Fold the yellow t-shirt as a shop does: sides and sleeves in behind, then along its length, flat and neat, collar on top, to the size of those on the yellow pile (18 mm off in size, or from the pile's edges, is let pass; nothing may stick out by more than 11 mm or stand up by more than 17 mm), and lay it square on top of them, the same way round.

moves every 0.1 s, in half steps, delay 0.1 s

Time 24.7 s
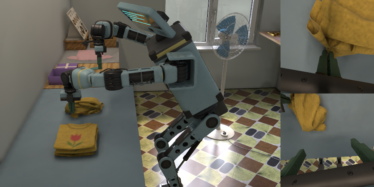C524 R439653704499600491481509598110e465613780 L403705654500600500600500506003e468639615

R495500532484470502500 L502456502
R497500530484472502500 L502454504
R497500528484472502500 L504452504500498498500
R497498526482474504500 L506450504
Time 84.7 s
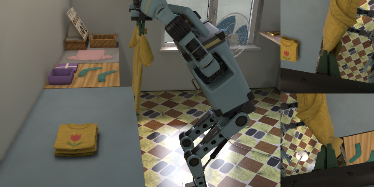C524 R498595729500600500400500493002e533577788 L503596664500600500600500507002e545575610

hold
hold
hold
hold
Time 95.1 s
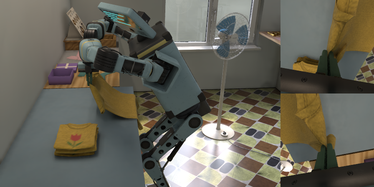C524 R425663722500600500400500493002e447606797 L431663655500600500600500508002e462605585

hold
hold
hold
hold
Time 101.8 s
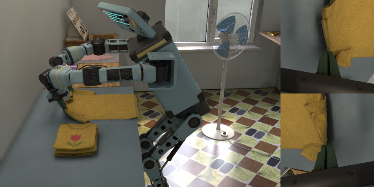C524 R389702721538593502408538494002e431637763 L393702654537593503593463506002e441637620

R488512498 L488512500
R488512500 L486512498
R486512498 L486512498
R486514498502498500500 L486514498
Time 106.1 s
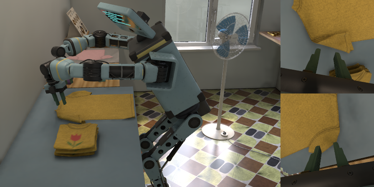C524 R386689728522598500405521525035e433627774 L392688646522598499595479475033e444627609

R541474537504530510500e530464573 L543470467506530508504
R541476537504530510500e532464567 L545472467506530508500
R543478535504530508505e531470559 L543472469506530508503
R543484533506530508500 L541478471506530508500
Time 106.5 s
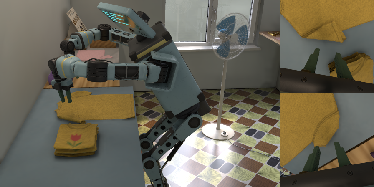C524 R394683735513599499412512546040e439619790 L401682639514599500588487454040e452621593

R539484531506532508500 L535478475506530508500
R537488529504532506500 L531480475504532506500
R537490529502532504500 L529480477502532504500e527488469
R537490527500532502500 L529482479500532502500e525490473
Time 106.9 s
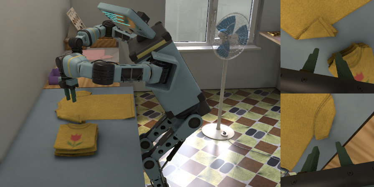C524 R403680742507600501425505566040e446615801 L409677633508600501575495434040e460619582

R539490525500532502500 L529482479500532502500e525490475
R539492525502532502500 L529484479500532500500
R539492525502532502503 L527484479502532502503
R539492525500532502500 L526486481502532502500
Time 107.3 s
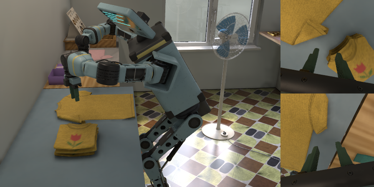C524 R411678748505600500443503582040e453613810 L415673629506600499556496418041e466617576

R539494525500532502500 L526486481500532502500
R541494525502532502500e535494533 L526486483500532502500
R541494525502532502500e535494531 L524488483502532502500
R541496523502532502500 L524490483502532502500
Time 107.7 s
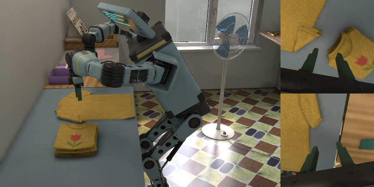C524 R420676753503600499465502594043e460613817 L421670625503600499535498406043e471617570

R541498523502530502500 L524492485500532502500
R539498521502528502500e529522529 L520496488500528502500
R532498517500524502500 L516496492502524502500
R522500511500518502500 L512498494502518500500
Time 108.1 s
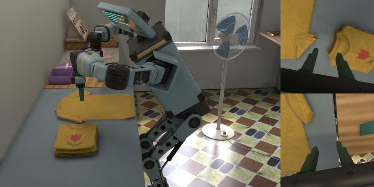C524 R427675758501600500485500599043e467615824 L425668622501600500515499401043e476618566

R514500508502510500500 L508500496500510500500
R506500504502504500500
R502500502500502500500
R500500500
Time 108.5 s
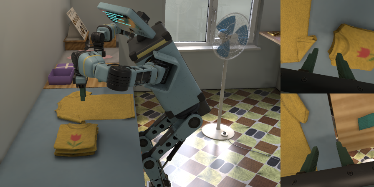C524 R431675760500600501494499600043e470617826 L427668621500600500506500400043e478619565

hold
B499500500
B490498499
B476495499
B462491498
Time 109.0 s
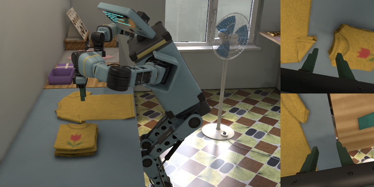C524 R431676760500600500494500600043e472617827 L427668621500600500506500400043e480619565

B453489497
B452489497
B460491498
L496502496 B475495498
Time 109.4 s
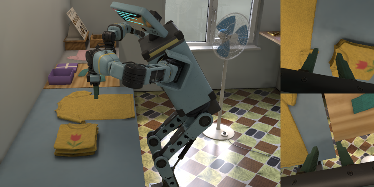C524 R451675766500600500495500600043e491617833 L446668628500600500505500400043e497619571

hold
hold
hold
hold
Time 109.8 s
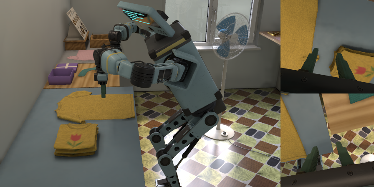C524 R458675768500600500495500600043e498617835 L453668630500600500505500400043e503619573

hold
hold
hold
R492502498 L502502508
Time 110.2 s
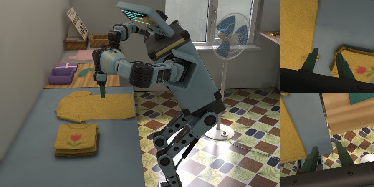C524 R457675768500600500495500600043e497617835 L452668630500600500505500400043e502619573

R486502494 L510502518
R476502491 L517502532
R464504487 L523504545
R454506483 L529508559
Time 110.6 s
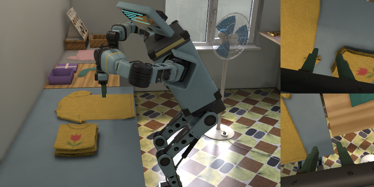C524 R454676767500600500495500600043e495616833 L454669634500600500505500400043e501618574

R448506481500500500497 L532510569500500500497
R445508479500498500497 L534512571e467486531
R447510479 L532514571e465484535
R450510481 L530514571
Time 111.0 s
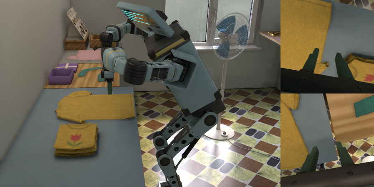C524 R443677763501600500495500600043e487616827 L460671648500600500505500400040e495616580

R450510481 L530514571
R449512479e471500469 L530516571502498500500
R451512479e471496465 L528516571502498502496
R454512481 L526516571
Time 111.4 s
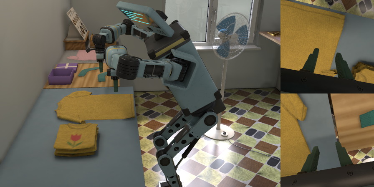C524 R434679759501600500494500600040e480616819 L466673662500600499506499400040e486615590

R454512481500500502497 L526518573e460494565
R456514481498498502500 L524520573e462494571
R458514481 L520518574500500500500e464498573
R460514483496500500500 L520518574498500500500e466500577
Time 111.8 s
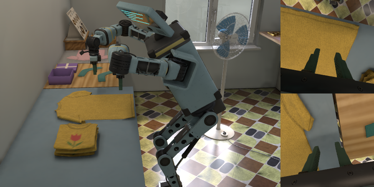C524 R424682755500600500494500600037e474616812 L472677678500600500506500400036e477613604

R460514483 L518520574e470502581
R462514483496500500500 L518520574498500500500e474504583
R464514481496500502500 L516520574498500500500e478508583
R464516483496500502500 L516522574498500500500e484506584
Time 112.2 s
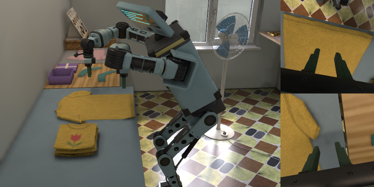C524 R414686750501600497494503600037e469619805 L477682696500600498506498400036e470614622

R464516483496500500500 L516524572498500500500
R464518483496500500500 L516526572
R466520483494500500500 L514528572498500500500
R468524483 L512534570
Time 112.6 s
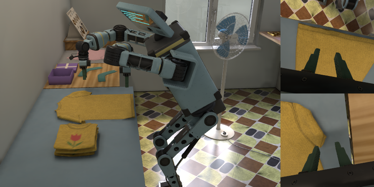C524 R406689747501600494494506600037e465623799 L480687712500600496507496400036e467616640

R470528483496500500500 L512538568498500500497
R470532481496500502500 L510544562498500500500
R474538481496500502500e487522468 L507548556e507542560
R480542485e489522470 L507552546e503566544
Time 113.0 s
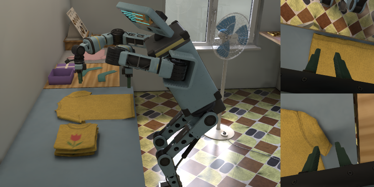C524 R399696743501600491494509599037e462629792 L483695726501600493507493400033e468622657

R486542488e491524476 L505550532e501578524
R492534492e496520484 L502538518e500562512
R494518494 L500522510e502538506
R498508498 L500510506e502518504
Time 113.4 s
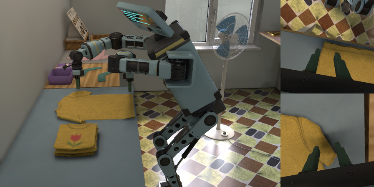C524 R396704740501599490494510599037e460633786 L484706734501600493507493400033e468636664

hold
hold
hold
R500504500 L500504498
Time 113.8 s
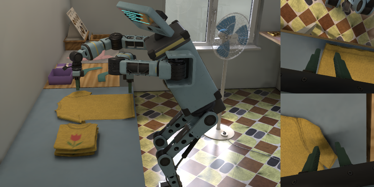C524 R396705740501599490494510599037e460634786 L484707735501600493507493400033e469638664

R500508500 L500508500500502500500
R500512500 L502512500
R500516500 L502514502
R500514500 L500512502
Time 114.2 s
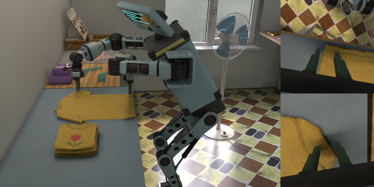C524 R396707740500599490494510599037e460635785 L484709734501600493506493400033e469639664

R500510500 L498508500
L500504500
R500502498 L500502500
hold
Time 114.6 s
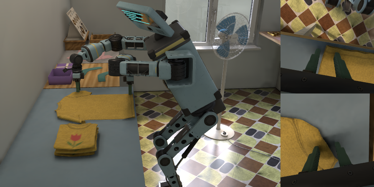C524 R396709740501599490494510599037e460636785 L484710735501600493506493400033e469640665

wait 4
L500502500
L500504500
L500504500
L500504500
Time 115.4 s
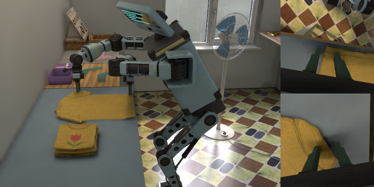C524 R396709739501599490494510599037e460636785 L484711735501600493506493400033e469641665

L500506500
L500506500
L500504500
L500504500
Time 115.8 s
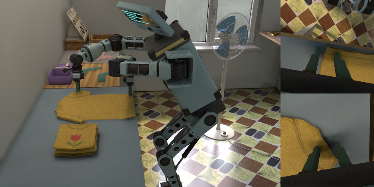C524 R396709740501599490494510599037e460636785 L484712735501600493506493400033e469641665

L500504500
L500500500
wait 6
R500502500
R500504500
R500504500
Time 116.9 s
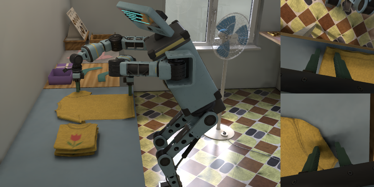C524 R396709740501599490494510599037e460636785 L484712735501600493506493400033e469641665

R500504500
R500506500
R500506500
R500504500
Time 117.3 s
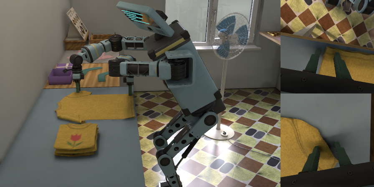C524 R396710740501599490494510599037e460637785 L484712735501600493506493400033e469641665

R500504500
R500506500
R500506500
R500504500
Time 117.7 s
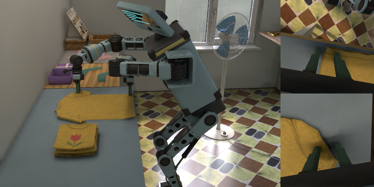C524 R396711740501599490494510599037e460637785 L484712735501600493506493400033e469641665

R500504500
R500504500
R500504500
R500504500
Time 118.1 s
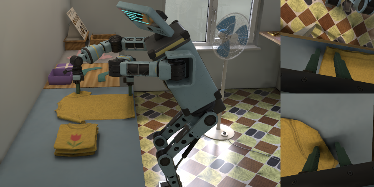C524 R396712739501599490494510599037e460638784 L484712735501600493506493400033e469641665

R500506500
hold
R500504500
R500500500
hold
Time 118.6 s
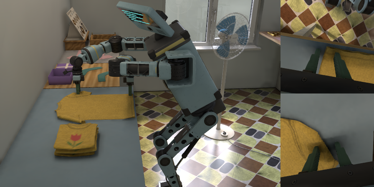C524 R396713739500599490494510599037e460638784 L484712735501600493506493400033e469641665

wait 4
R500502502
R500504502502500500500 L500502500502500500500
R500504500504500500500 L500504502504500500500
R500506502504500500500 L500506502506500500500
R500506502504500500495 L500506500504500500497
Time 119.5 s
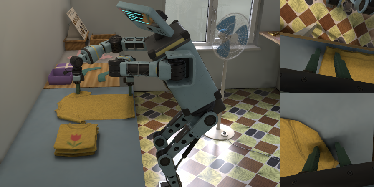C524 R396713739500600491494509599037e460638784 L484712735501600495506495400033e469641664

R500506500502500500500
hold
hold
R500506500500500500496 L500504500502500500497
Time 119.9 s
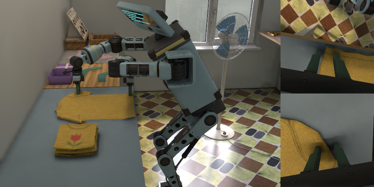C524 R396713739500600492494508599033e460638783 L484712735501600496506496400030e469642663

hold
R500506500502500500496 L500504500500500500496
hold
R500506500502500500497 L500506500500500500495
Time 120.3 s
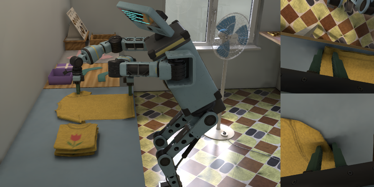C524 R396713739500600492493508599025e460638783 L484712734501600496506496400024e468642663

hold
R500506500500500498497 L500504500
hold
R500506502500500500497 L500506500502500500497
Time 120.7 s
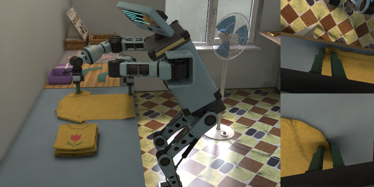C524 R396713739500600492494508599019e459638783 L484712734501600496506496400019e468642663

hold
R500508502502500500500 L500504500
hold
R500506500502500500497 L500506500500500500496
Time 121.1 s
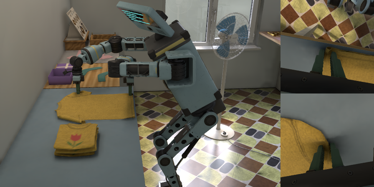C524 R396713739500600492493508599017e459638783 L484712734500600497506497400016e468642662

L500506498
hold
L498504500
R500506500500500500496 L498504500500500500497
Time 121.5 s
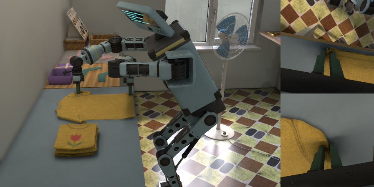C524 R396713739500600492494508599014e459638783 L484712734500600497506497400012e468642662

L500506498
hold
hold
R500508500502500498497 L500504498500502500497
hold
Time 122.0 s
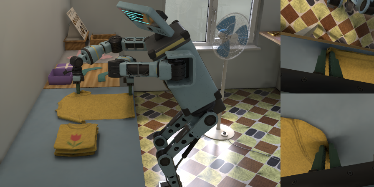C524 R396713738500600492494508599010e459638783 L484712734500600497506497400009e468642662

L498506500500500500505
R500506500500500500503
R500506500500500500497 L500506498500500500497
R500506498500500500497
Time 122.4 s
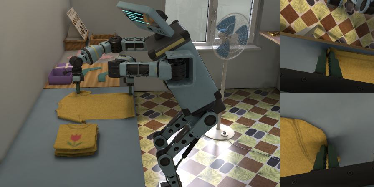C524 R396713738500600492494508600008e459638783 L484712734500600497506497400007e468642662

L500504498
R500506500500500500504 L500504498498500500504
R500506500500500500495 L500506498498500500495
R500506498 L500506498500500500500
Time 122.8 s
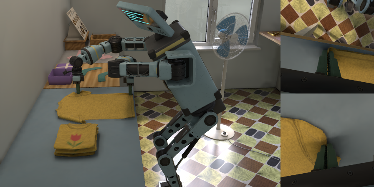C524 R396713738500600492494508600003e459638783 L484712734500600497506497400004e468641662

hold
hold
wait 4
R500504496 L500502498
R500500494 L500500496
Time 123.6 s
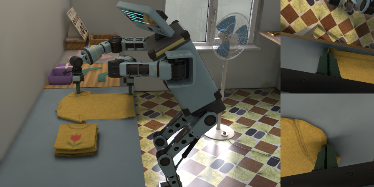C524 R396713738500600492494508600002e459638783 L484712734500600497506497400003e468641662

R502494492 L500496494502500500500
R502486488500498502500 L500490492
R500478484 L500486490504500500500
R502476480502500502500 L502484488504500500500
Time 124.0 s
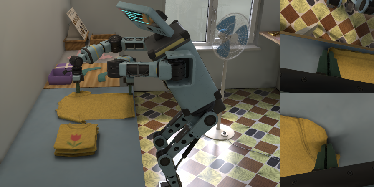C524 R396711736499600492493508599002e459637782 L484711732500600498506498400003e468641660

R501478478502500502500 L500484488504500500500
R502478480502500504500 L502486488506500500500
R502478480 L502486486
R501480478500500502500 L502486486504500500500
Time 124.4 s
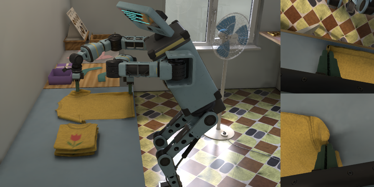C524 R396705732497600494493506600002e459635781 L484707729500600502506502400002e467639655

R501480478500500502500 L502488486504500500500
R501480476 L502488486506500500500
R501482476500500504500 L500486484506500500500
R501482476502500504500 L500488484506500500500
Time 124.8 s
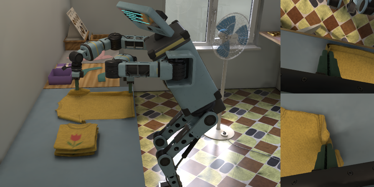C524 R396702728496600494493506600002e459632778 L484705727500600505506505400002e466638650

R501482478 L502488484504500500500
R501482476500500502500e500482484 L502488484504500500500
R501482478500500504500e500482488 L500488484506500500500
R501482476502500504500 L502488486506500500500
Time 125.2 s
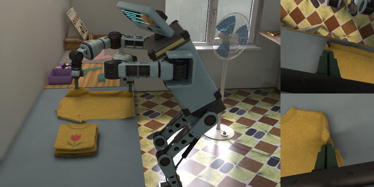C524 R397698723494600494493505600002e458629776 L485702723500600509506509401002e465637645

R501484474 L502488484506500500500
R501486474500500504500 L502490482506500500500
R501490472500500504500 L502494482506500500500
R501494470502500504500 L502498482506500500500
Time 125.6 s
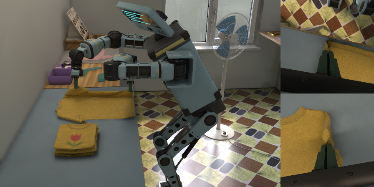C524 R397694716491599495493504600002e458627772 L485699719499599514506514401002e465636638

R501502470502500504500 L502502482506500500500
R501506472 L502504480506500500500
R501510474500500504500 L502506480506500500500
R501512472 L502506482506500500500
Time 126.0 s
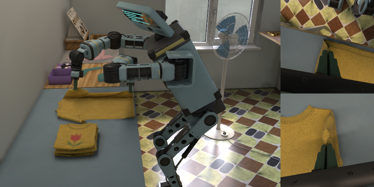C524 R397694710488599496493503600002e458628767 L485700715499598518506518402002e466637632

R501514472502500504500 L502508484506500500500
R501514474502500504500 L502510484506500500500
R501516476 L502510482508500500500
R501516476500500504500e499504476 L502510482508500502500
